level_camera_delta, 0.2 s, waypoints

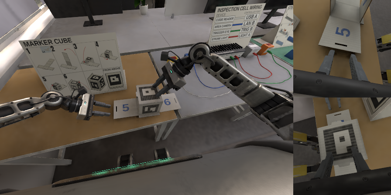R 47 344 284, -61 79 -11, -19 -1 98, 44. L -198 443 232, 76 64 14, 18 0 -98, 37. Base. Head -9 55. Camera 1213, 0 82 57, 100 0 0

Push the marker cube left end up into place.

R508504502499500506499 L505510500499500500500 B499500500 E497497
